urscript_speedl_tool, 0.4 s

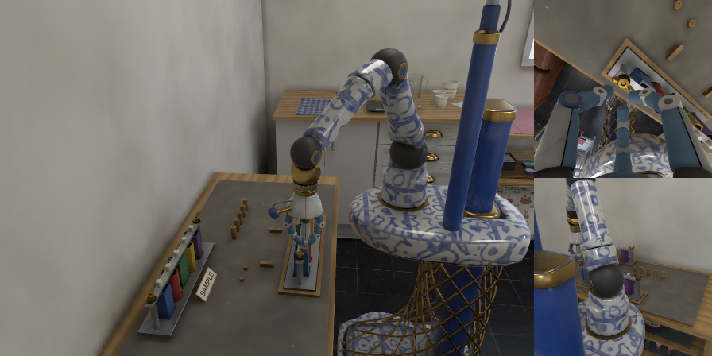R 71 641 901, -2 100 -1, 2 1 100, 24, tips 0 -23 147, 11 11 144, -19 11 146. Base. Camera 1681, -2 45 89, 100 4 0

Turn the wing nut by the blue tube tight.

speedl(in_tool([-0.070, -0.011, -0.166, 0.00, 0.00, 0.00]), a=5)
rq_move(155)
set_thumb([0.000, -0.034, -0.001])
set_index([0.054, 0.022, 0.007])
set_middle([-0.033, 0.020, 0.001])
set_base([0.000, 0.000, 0.000])
